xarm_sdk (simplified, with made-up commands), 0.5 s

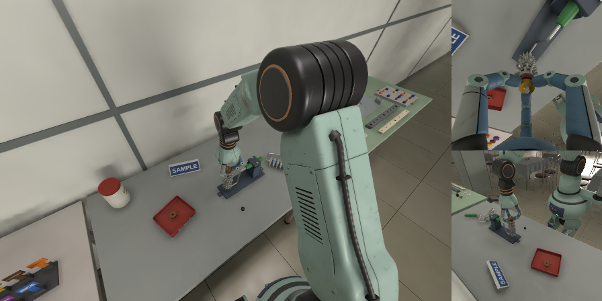R 475 15 150, -1 0 -100, -94 -34 1, 20, tips 0 -18 132, 15 9 132, -16 8 132. Base. Camera 46 182 755, 65 -24 -73, -35 -94 0
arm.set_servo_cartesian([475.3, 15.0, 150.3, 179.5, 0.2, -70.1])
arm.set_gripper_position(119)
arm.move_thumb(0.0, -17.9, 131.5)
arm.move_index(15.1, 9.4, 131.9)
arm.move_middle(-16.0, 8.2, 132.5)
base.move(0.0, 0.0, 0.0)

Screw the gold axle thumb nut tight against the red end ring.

arm.set_servo_cartesian([475.7, 15.2, 150.9, 179.5, 0.2, -69.7])
arm.set_gripper_position(173)
arm.move_thumb(0.0, -22.5, 132.1)
arm.move_index(19.3, 12.1, 132.5)
arm.move_middle(-20.5, 10.7, 132.9)
base.move(0.1, 0.0, 0.0)
